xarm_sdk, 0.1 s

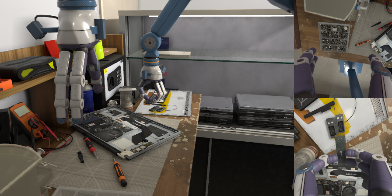R 592 -328 813, 1 0 -100, -83 55 -1, 16, tips 0 -20 130, 12 13 131, -12 13 131. L 659 225 1011, 0 0 -100, 0 -100 0, 126, tips 0 75 145, 12 -74 147, -12 -74 147. Camera 508 638 1153, 10 -94 -32, -99 -10 -1
right.set_servo_cartesian([591.9, -328.0, 813.3, -179.6, 0.2, -123.4])
right.set_gripper_position(106)
right.move_thumb(0.0, -19.9, 130.0)
right.move_index(11.5, 12.8, 130.7)
right.move_middle(-11.5, 13.0, 130.7)
left.set_servo_cartesian([659.1, 224.7, 1010.8, -180.0, 0.2, 0.0])
left.set_gripper_position(850)
left.move_thumb(0.0, 75.2, 145.4)
left.move_index(11.5, -74.1, 146.5)
left.move_middle(-11.5, -74.1, 146.5)

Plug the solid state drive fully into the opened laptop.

right.set_servo_cartesian([595.6, -272.8, 811.1, -180.1, 0.0, -124.8])
right.set_gripper_position(5)
right.move_thumb(0.0, -15.3, 127.8)
right.move_index(11.5, 9.6, 128.9)
right.move_middle(-11.5, 10.0, 129.5)
left.set_servo_cartesian([659.5, 224.9, 1010.5, -180.0, 0.1, 0.0])
